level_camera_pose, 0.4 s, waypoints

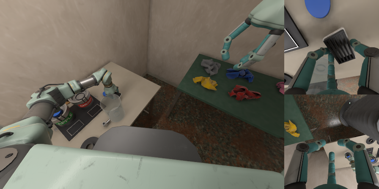R 287 170 252, 0 100 0, -99 0 -16, 38, tips 0 -27 147, 24 13 147, -23 14 147. L -235 646 443, 0 100 0, 38 0 92, 39, tips 0 61 148, 9 -7 148, -9 -7 147. Base. Camera 1526, 0 81 59, 100 0 0
R572543313500600500401500484038t500500500i500500500m500500500 L441662361500600500538500592039t500500500i500500500m500500500 B500500500

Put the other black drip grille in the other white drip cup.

R571543313500600500401500484038 L408647376500600500504500600025t500490500i499505499m501506498
